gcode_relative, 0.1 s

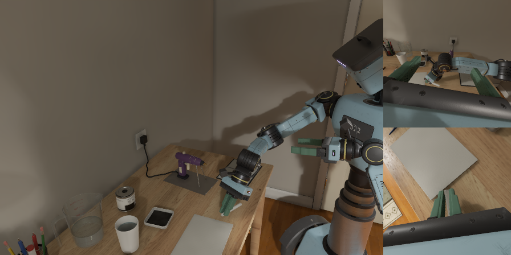R 654 -11 33, 53 18 -83, 33 -95 0, 10. L 431 68 301, 66 -74 -13, -75 -63 -18, 110. Camera 1012 715 722, -29 -87 -40, -95 32 -3

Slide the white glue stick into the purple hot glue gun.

T1 G91 G1 X0.0 Y-1.1 Z22.5 A0.6 B-0.5 C-1.0 S0.0
